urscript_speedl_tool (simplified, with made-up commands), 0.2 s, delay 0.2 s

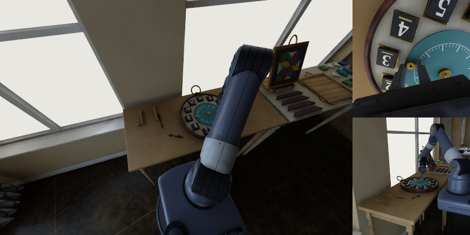R 297 681 561, -1 100 0, -62 0 -78, 27. Base. Camera 734, 0 81 58, 100 0 0

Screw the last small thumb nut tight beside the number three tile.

speedl(in_tool([0.001, -0.003, 0.002, 0.02, 0.00, -2.10]), a=5)
rq_move(193)
set_base([0.000, 0.000, 0.00])
